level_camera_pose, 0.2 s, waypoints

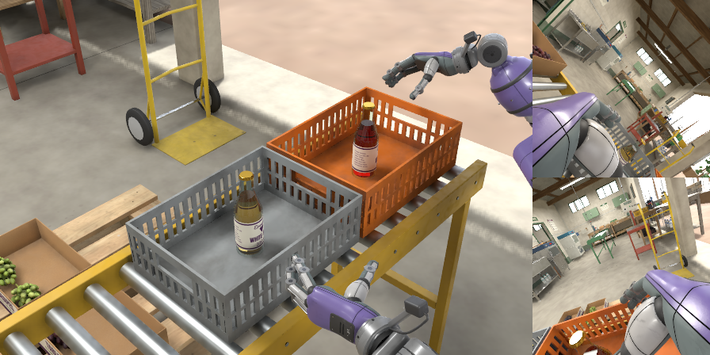R 310 699 1372, -74 55 -38, -47 -2 88, 86, tips 15 -4 124, 21 98 126, 4 97 125, -12 97 122. L 85 662 705, 10 9 99, 100 -1 -10, 96, tips 15 12 123, 21 -106 124, 4 -106 125, -13 -107 122. Camera 930, -2 57 82, 100 3 0
R577675593426555462453498588086t500500500i500500500m500500500r500500500 L521665426510509599600499490096t500500500i500500500m500500500r500500500

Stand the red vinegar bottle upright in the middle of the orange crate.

done
